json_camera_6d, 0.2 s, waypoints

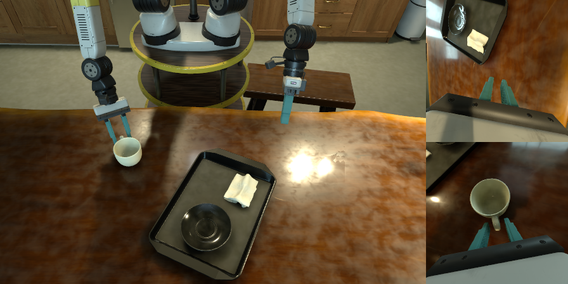R -321 -6 1119, 20 90 39, -89 34 -32, 40. L 239 -77 1050, -10 93 35, 15 -34 93, 21. Camera 874, 1 -67 -75
{"right": {"position": [-0.321, -0.006, 1.119], "rotation": [0.418, 0.285, -0.862, -0.886, 0.339, -0.317], "gripper": 0.040}, "left": {"position": [0.239, -0.077, 1.050], "rotation": [-0.983, -0.145, 0.110, 0.154, -0.338, 0.929], "gripper": 0.021}}

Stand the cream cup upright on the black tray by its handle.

{"right": {"position": [-0.321, -0.007, 1.119], "rotation": [0.418, 0.283, -0.863, -0.886, 0.338, -0.317], "gripper": 0.000}, "left": {"position": [0.239, -0.077, 1.050], "rotation": [-0.983, -0.145, 0.110, 0.154, -0.338, 0.929], "gripper": 0.021}}
